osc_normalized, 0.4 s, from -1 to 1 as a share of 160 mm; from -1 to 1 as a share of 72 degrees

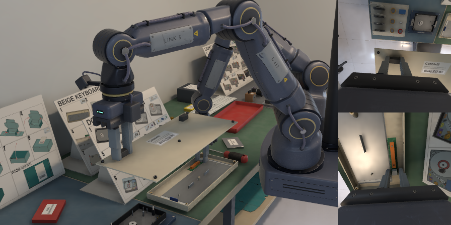R 417 -62 32, 0 0 -100, 98 -19 0, 23. L 377 608 361, -1 -1 -100, -20 -98 1, 27. Base. Camera -45 1360 754, 36 -87 -34, -93 -37 -2

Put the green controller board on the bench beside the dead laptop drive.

[0.002, 0.001, 0.003, 0.003, 0.006, -0.007, 1.00, 0.000, 0.000, 0.000, 0.000, 0.000, 0.000, 0.99, 0.000, 0.000, 0.000]
